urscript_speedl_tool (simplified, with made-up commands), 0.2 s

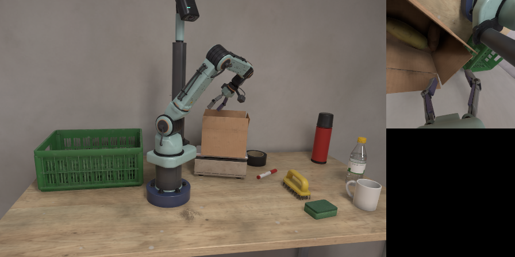R 102 229 1184, -57 80 20, -63 -26 -73, 61. Camera 543, 1 27 96, 100 -3 0

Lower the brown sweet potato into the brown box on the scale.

speedl(in_tool([-0.087, 0.077, -0.103, 0.00, 0.00, 0.00]), a=5)
rq_move(0)
